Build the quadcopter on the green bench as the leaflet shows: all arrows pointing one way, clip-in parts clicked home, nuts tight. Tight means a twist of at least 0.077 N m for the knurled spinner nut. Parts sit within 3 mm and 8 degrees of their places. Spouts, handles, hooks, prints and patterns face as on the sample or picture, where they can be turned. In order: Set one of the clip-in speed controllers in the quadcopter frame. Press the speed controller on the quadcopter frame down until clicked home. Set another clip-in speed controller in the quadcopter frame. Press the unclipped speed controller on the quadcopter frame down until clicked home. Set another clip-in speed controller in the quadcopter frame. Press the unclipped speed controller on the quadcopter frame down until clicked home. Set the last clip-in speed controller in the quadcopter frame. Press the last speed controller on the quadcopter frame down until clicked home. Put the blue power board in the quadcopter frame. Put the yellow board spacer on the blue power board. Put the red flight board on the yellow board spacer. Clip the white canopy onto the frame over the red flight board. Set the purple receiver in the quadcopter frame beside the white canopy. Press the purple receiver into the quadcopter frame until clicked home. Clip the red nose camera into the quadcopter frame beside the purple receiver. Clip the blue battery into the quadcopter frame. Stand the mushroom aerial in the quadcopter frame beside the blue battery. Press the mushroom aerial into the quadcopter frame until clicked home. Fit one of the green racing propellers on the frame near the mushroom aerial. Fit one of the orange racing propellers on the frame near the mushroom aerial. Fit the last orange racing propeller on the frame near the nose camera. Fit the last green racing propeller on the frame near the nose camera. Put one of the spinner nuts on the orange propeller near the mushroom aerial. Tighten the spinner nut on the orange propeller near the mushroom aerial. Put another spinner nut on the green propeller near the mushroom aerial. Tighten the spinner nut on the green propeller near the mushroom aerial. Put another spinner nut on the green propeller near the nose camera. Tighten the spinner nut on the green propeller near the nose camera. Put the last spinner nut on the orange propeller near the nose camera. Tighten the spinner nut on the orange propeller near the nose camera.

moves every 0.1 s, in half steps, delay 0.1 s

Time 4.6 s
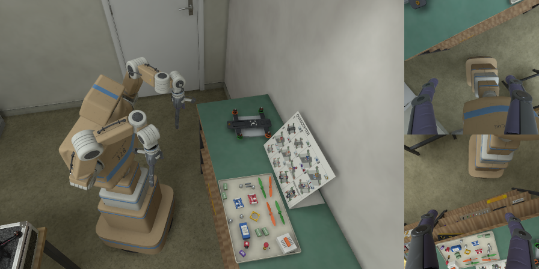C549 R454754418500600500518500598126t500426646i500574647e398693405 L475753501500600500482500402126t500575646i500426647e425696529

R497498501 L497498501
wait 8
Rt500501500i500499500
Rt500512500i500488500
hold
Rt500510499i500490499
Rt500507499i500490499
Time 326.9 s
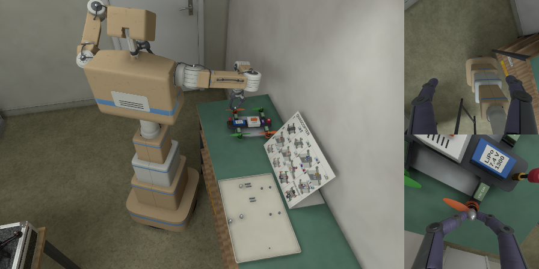C549 R556803570499600500410499457013t500485645i500515646e564713522 L412753629500600500597500475126t500575646i500426647e362663611

R498496499500558500500
R498494499500558500500
R498496499500558500500
R498496499500556500500
R498494499500558500500
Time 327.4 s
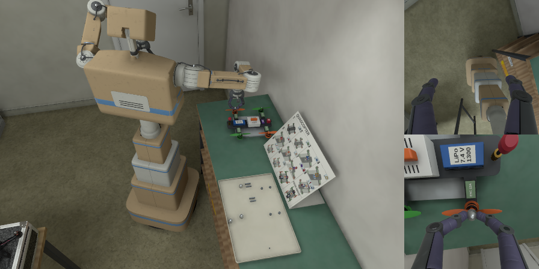C549 R556803570500600500400500508013t500485645i500515646e564713522 L412753629500600500597500475126t500575646i500426647e362663611

R498494499501558498500
R498496499501556498500e501494503
R498496499500556500500
R498494499500558500500
R498494499500558500500
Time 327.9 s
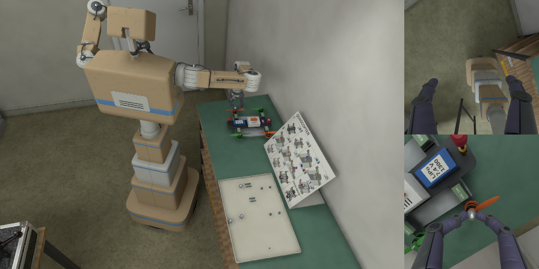C549 R556803570500600500418500557013t500485645i500515646e564713522 L412753629500600500597500475126t500575646i500426647e362663611

R498496499500558500500
R498496499500558500500
R498494499501556498500
R498494499501556498500
R498496499500558500500
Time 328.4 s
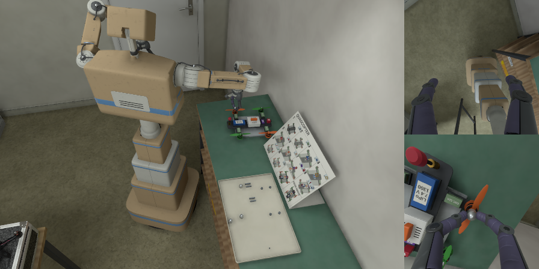C549 R556803570500600500457500590013t500485645i500515646e564713522 L412753629500600500597500475126t500575646i500426647e362663611

R498496499500558500500
R498494499500558500500
R498494499500558500500
R498496499500558500500
R498496499501556498500
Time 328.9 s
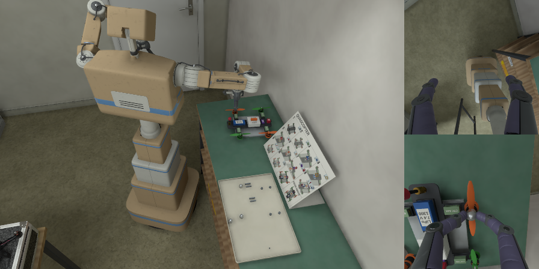C549 R556803570500600500509500600013t500485645i500514646e564714522 L412753629500600500597500475126t500575646i500426647e362663611

R498494499501556498500
R498494499500558500500
R498496499500558500500
R498496499500556500500
R497494498500556500500
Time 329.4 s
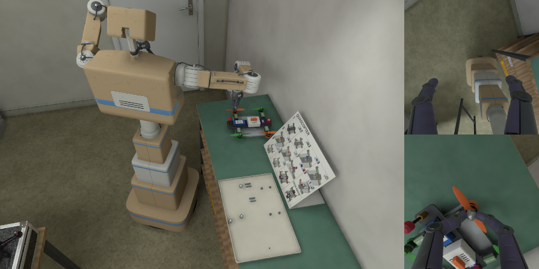C549 R556803570500600500557500582013t500484646i500514646e564715522 L412753629500600500597500475126t500575646i500426647e362663611

R497494498500558500500
R497494498501558498500
R497494498501554498500
R497496498500534500500
hold
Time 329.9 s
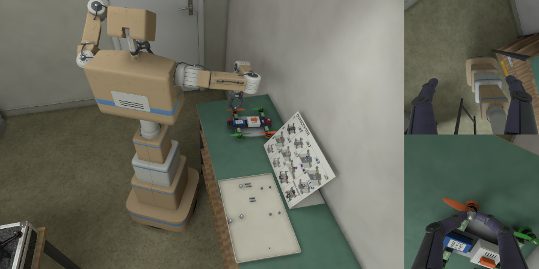C549 R556803570500600500590500543013t500485646i500514646e564715522 L412753629500600500597500475126t500575646i500426647e362663611

R498494499500502500500
hold
Rt500511495i500485493
R497496498t500504498i500495498
R497496498500498500500t500499500i500501500
R497494498500488500500t500497500i500503500
R498492499500472500500t500496500i500504500
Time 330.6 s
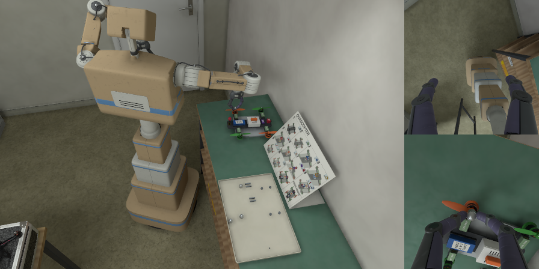C549 R556803570500600500592500539017t500483646i500516646e564715522 L412753629500600500597500475126t500575646i500426647e362663611

R499492497500436500500e501490505
R498494496500400500500t500498500i500503500
R497496498500380500500
R497498498500378500500t500499500i500502500
R498498499500378500500
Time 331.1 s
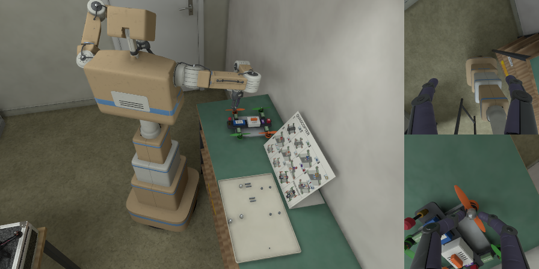C549 R556802570500600500539500592024t500479646i500520646e564714522 L412753629500600500597500475126t500575646i500426647e362663611

R498496499500378500500
R497496498500374500500
R497496498500374500500
R497496498500374500500
R498496499500376500500
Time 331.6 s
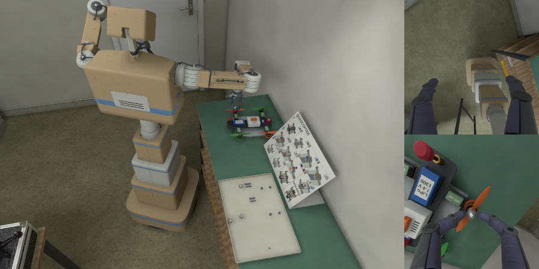C549 R556802570500600500434500575026t500479646i500521646e564713522 L412753629500600500597500475126t500575646i500426647e362663611

R497498498500378500500
R497498498500378500500e500494507
R497496498500378500500
R498494499501374498500
R499496497501376498500
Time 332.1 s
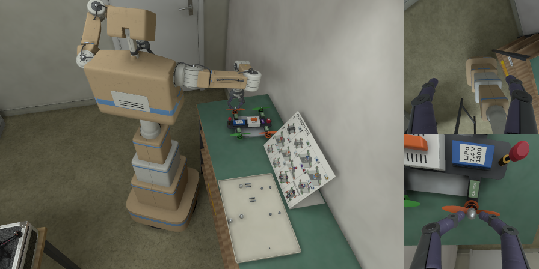C549 R556802570499600500403499475026t500479646i500521646e564712522 L412753629500600500597500475126t500575646i500426647e362663611

R499498497500376500500
R497498498500376500500
R496496500500378500500
R498496499500374500500
R498498499500374500500
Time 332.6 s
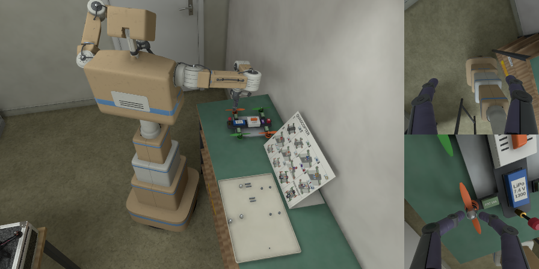C549 R556802570500600500479500402026t500479646i500521646e564712522 L412753629500600500597500475126t500575646i500426647e362663611

R497498498500374500500e500492507
R497498498501378498500
R498496499500378500500
R498498496500378500500t500504500i500496500
R497498498500374500500
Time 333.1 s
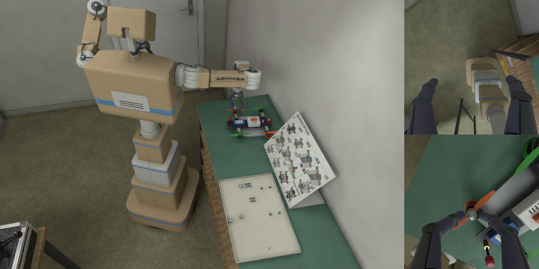C549 R556802570500600500579500439026t500479646i500521646e564711523 L412753629500600500597500475126t500575646i500426647e362663611

R497498498500384500500t500504500i500496500
R498496499500426500500t500504500i500496500
R498496499t500499500i500496500
Rt500502499i500497499
Rt500507497i500490496
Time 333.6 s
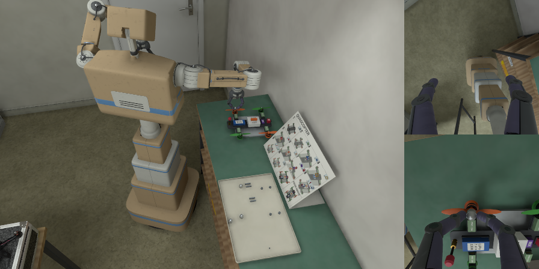C549 R556802570500600500600500501018t500482646i500517647e564710523 L411753629500600500597500475126t500575646i500426647e362663611

R497498498500504500500t500513495i500484493
R497496498500524500500t500515494i500480491
R497496498500544500500i500480491
R498496499500556500500t500515494i500479491
R498496499500560500500
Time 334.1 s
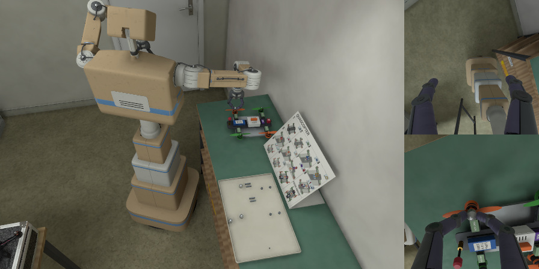C549 R556803570500600500598500480014t500484645i500515646e564711523 L412753629500600500597500475126t500575646i500426647e362663611

R497496498500558500500
R497496498501558498500
R498496499501558498500
R498496499500558500500
R497496498500560500500
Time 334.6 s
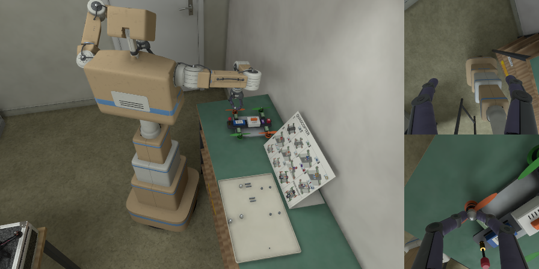C549 R556803570500600500574500433014t500485645i500515646e564711523 L412753629500600500597500475126t500575646i500426647e362663611

R497496498500558500500
R498496499500558500500
R497496498500558500500
R497496498501558498500
R497496498501558498500e500498504
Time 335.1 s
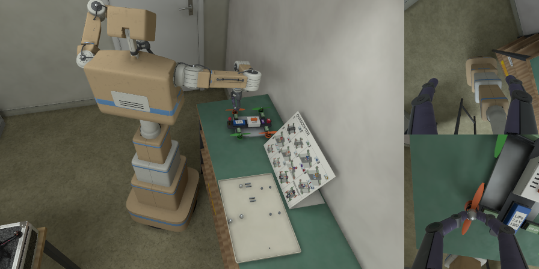C549 R556803570500600500530500405014t500485645i500515646e564712523 L412753629500600500597500475126t500575646i500426647e362663611

R497496498500558500500
R497496498500558500500
R497496498500558500500
R497496498500558500500
R497496498500558500500
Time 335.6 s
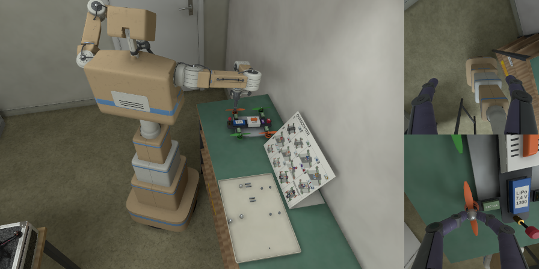C549 R556803570500600500478500403014t500485645i500515646e564712522 L412753629500600500597500475126t500575646i500426647e362663611

R497496498500558500500
R497496498500558500500
R497496498501558498500
R497496498501558498500
R498496499500558500500
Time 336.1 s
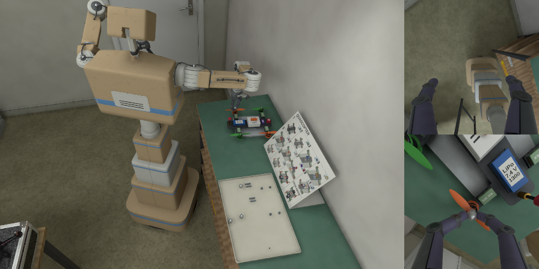C549 R556803570500600500431500427014t500485645i500515646e564712522 L412753629500600500597500475126t500575646i500426647e362663611

R498496499500558500500
R497496498500558500500
R497496498500558500500
R498496499500558500500
R497496501500558500500e500494507
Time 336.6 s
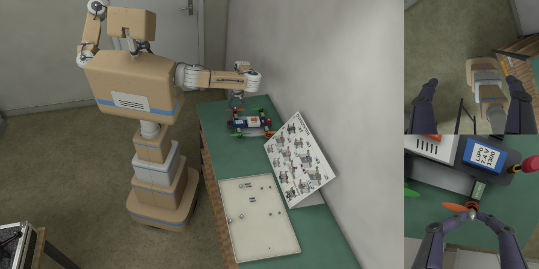C549 R556803570500600500404500471014t500484645i500515646e564713522 L412753629500600500597500475126t500575646i500426647e362663611

R497496501500556500500t500512495i500482492
R498496499500544500500
R498496496501528498500i500482492
R497496498501522498500t500514494i500480491
R497496498500500500500i500479491
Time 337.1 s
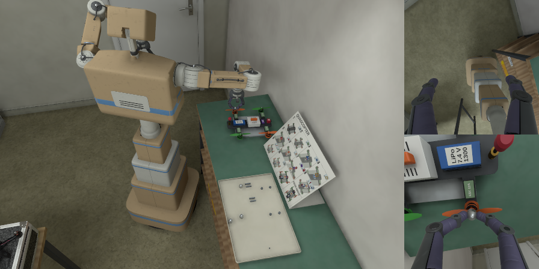C549 R556803570500600500400500509013t500485645i500515646e564712522 L412753629500600500597500475126t500575646i500426647e362663611

Rt500515494
hold
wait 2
R497496498500502500500
R497496498500510500500
R497496498500518500500
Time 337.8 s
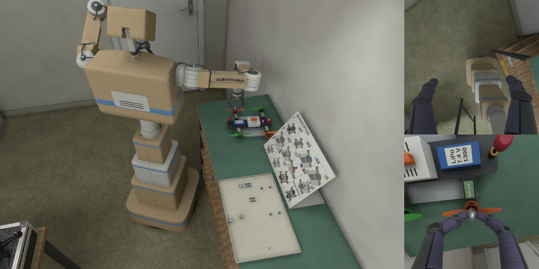C549 R556803570500600500400500509013t500485645i500515646e564712522 L412753629500600500597500475126t500575646i500426647e362663611

R497496498500514500500
hold
R497496498501502498500
hold
hold
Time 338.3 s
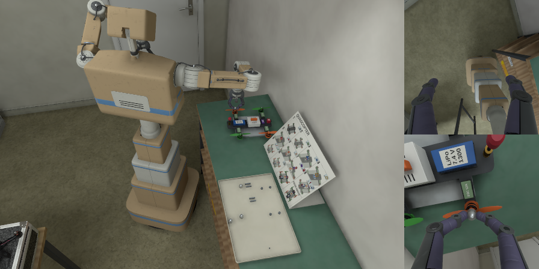C549 R556803570500600500401500517013t500485645i500515646e564712522 L412753629500600500597500475126t500575646i500426647e362663611

Rt500511495i500484493
R498496499500500500500t500504499i500494498
Rt500499500i500501500
R497492498t500497500i500503500
R497482498t500495500i500505500
R499468497t500494500i500506500
R499456497
R498452499t500498500e503478499
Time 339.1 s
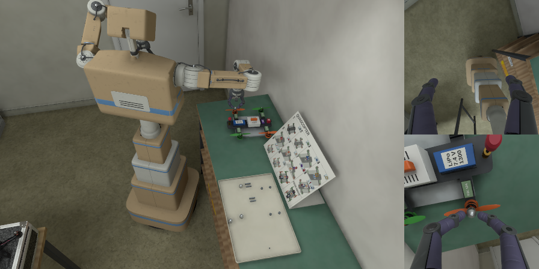C549 R556800570500600500401500517024t500479646i500520646e564711522 L412753629500600500597500475126t500575646i500426647e362663611

R497460498e502478504
R497472498
R497484498
hold
hold
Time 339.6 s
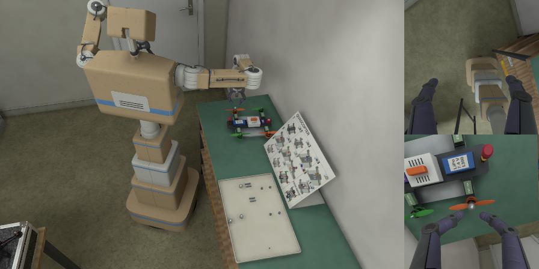C549 R556792570500600500401500517029t500477646i500523646e565707521 L411753629500600500597500475126t500575646i500426647e362663611

B499500499
B491497491
B477493476
B462489461
B453487453
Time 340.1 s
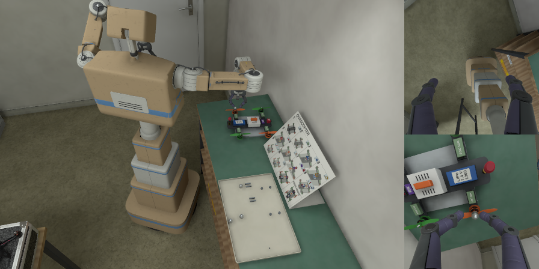C549 R558792559500600499402500521029t500477646i500523646e565707512 L416753624500600499596500471126t500575646i500426647e365663609

B454487454
B462490461
B477494476
hold
hold
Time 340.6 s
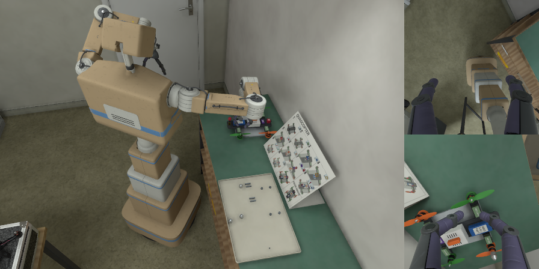C549 R561791520500600501406500534029t500477646i500523646e561707472 L428752602500600500591501459126t500575646i500426647e377663596

hold
hold
hold
hold
hold
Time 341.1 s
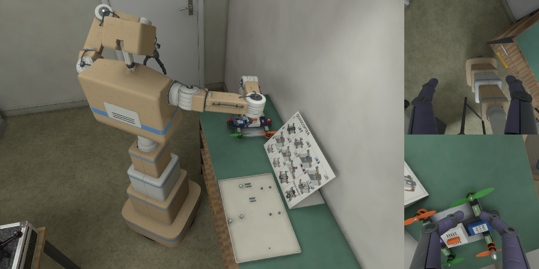C549 R561792521500600500406500534029t500477646i500523646e561707471 L429752604500600500591500459126t500575646i500426647e377663595

hold
hold
hold
R496500484t500501500i500499500
R494502466500498500500
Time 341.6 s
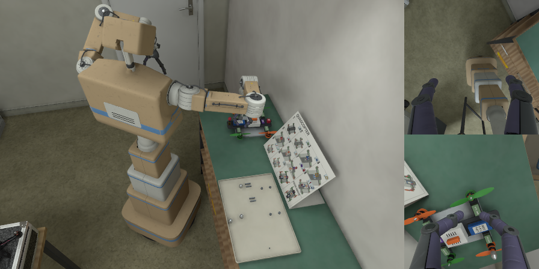C549 R561792522500600500406500534029t500477646i500523646e561707472 L428753604500600500591500459126t500575646i500426647e377663595

R492506447500494500500
R492510430500490500500
R492514412500486500500t500499500
R491516397500484500500
R488516391500482500500
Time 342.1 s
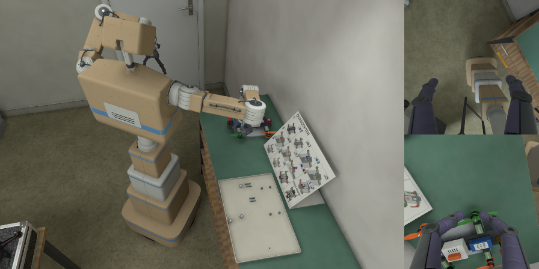C549 R560795504500600500403500526028t500477646i500522646e559705458 L428753604500600500591500459126t500575646i500426647e377663595

R488516391502480501500
R490516392502480501500
R491514393500482500500e456468432
R491512393500482500500
R490512392500480500500
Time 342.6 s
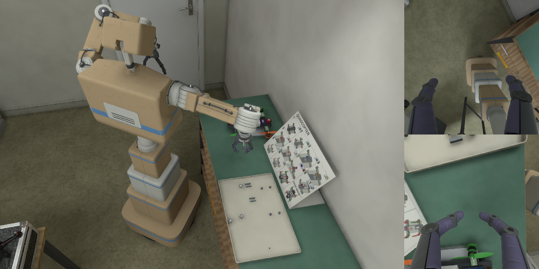C549 R558800476500600500400500509028t500477646i500522646e549695437 L428753604500600500591500459126t500575646i500426647e377663595

R489512389500480500500
R489510389500480500500e456474460
R490508392500480500500e457480463
R491508390500480500500e462484470
R491508390500480500500e466486475
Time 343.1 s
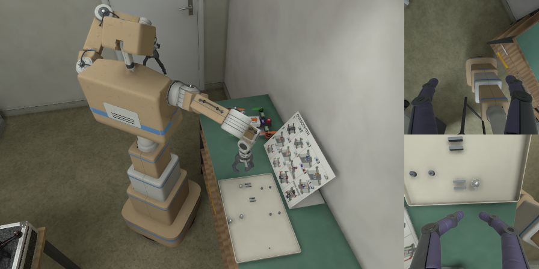C549 R555804447500600500400500491028t500477646i500522646e536687425 L428753604500600500591500459126t500575646i500426647e377663596

R490506387500480500500e470488480
R489504389500480500500e473496482
R489504389500480500500
R490504392501480498500
R491504393499480497500
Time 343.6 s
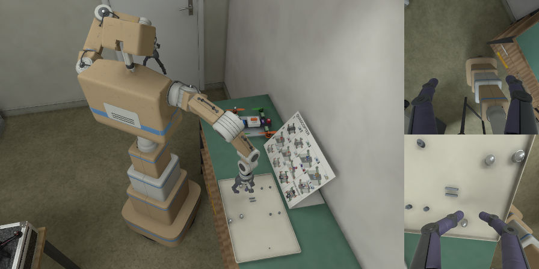C549 R553806418499600501404499473028t500477646i500522646e528685419 L428753604500600500591500459126t500575646i500426647e377663595

R491502404498482499500
R492502419498486499500
R493506433500490500500e487526487
R493510449500492500500e482536483
R496512467e485532486
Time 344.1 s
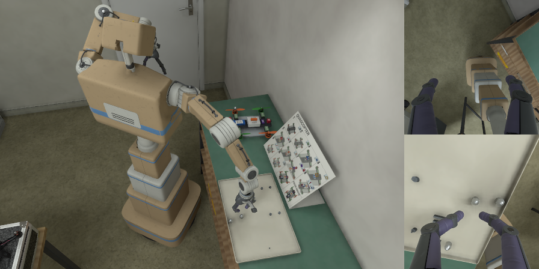C549 R552808396500600501408500461028t500477646i500522646e525690416 L428753604500600500591500459126t500575646i500426647e377663596

R497512482498498499500e489524491
R497508494e496518495
Re498506499
hold
hold
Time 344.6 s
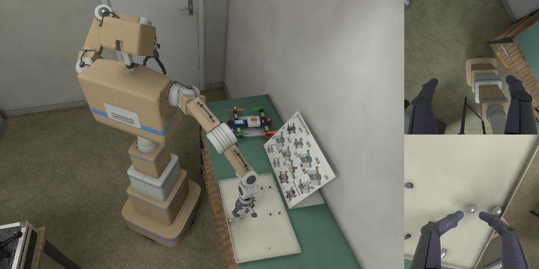C549 R552810393500600500409500459028t500477646i500522646e522695414 L428753604500600500591500459126t500575646i500426647e377663596

R498506499e495512497
R497516501e491526492
R497524501e491534492
R496526500e490540497
R497522501e496534495
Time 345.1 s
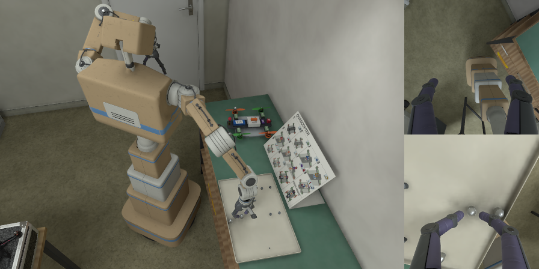C549 R552815393500600500409500459028t500477646i500522646e521699413 L428753604500600500591500459126t500575646i500426647e377663596

R497510498t500505500i500496500e499520497
R497504498e498516496
Rt500505500i500496500e498512496
Rt500505500i500496500
Rt500505500i500496500
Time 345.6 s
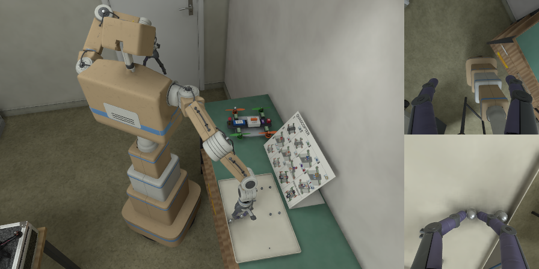C549 R552817393500600500409500459019t500482646i500518646e519705412 L428752604500600500591500459126t500575646i500426647e377663596

Rt500502500i500496500
R497498501t500502499i500496499
R497496501t500505497i500491496
R499484502500498500500t500508497i500487495
R498472508500494500500t500508497i500488495
R499466525500486500500t500509497
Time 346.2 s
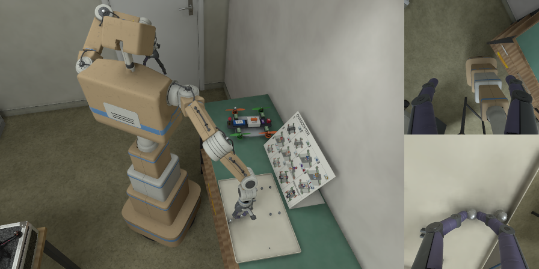C549 R552816393500600500409500459014t500484646i500515646e519704412 L428753604500600500591500459126t500575646i500426647e377663596

R500470547500476500500
R502476571500464500500t500508497
R504482591500452500500
R505484603502446501500e526476515
R505484610502440501500
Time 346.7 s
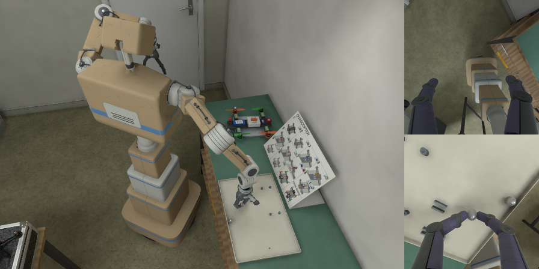C549 R553810407500600499423499437014t500485646i500515646e520694413 L428753604500600500591500459126t500575646i500426647e377663596

R504484611503438499500
R504486611503440499500
R503486609500442500500e543494530
R503484609500440500500e545502534
R505484610500438500500e549506538
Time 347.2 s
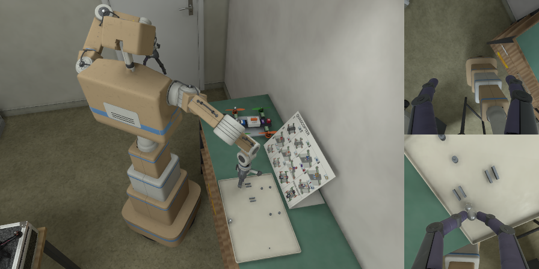C549 R555807436500600500466500406014t500485646i500515646e530689419 L428753604500600500591500459126t500575646i500426647e377663596

R507484611502440501500e552510542
R505484610502442501500e553518548
R504482607500440500500e550522548
R504482607500440500500
R505482610500440500500
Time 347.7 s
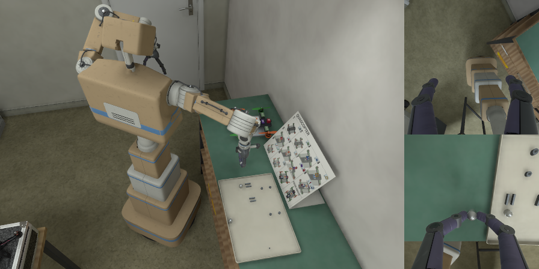C549 R556803465500600500521500402014t500485646i500515646e543692431 L428753604500600500591500459126t500575646i500426647e377663596

R505482610500440500500
R505482610500440500500
R505480610500440500500
R504480607501442498500
R503482593501448498500
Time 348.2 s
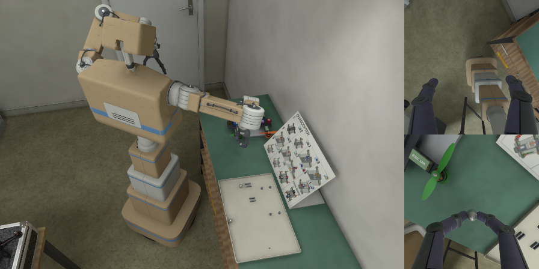C549 R558799495500600499570500428014t500485646i500515646e556702449 L428753604500600500591500459126t500575646i500426647e377663595

R503486581500454500500
R503494567500464500500
R500502551500476500500
R500508532501486498500
R498510515
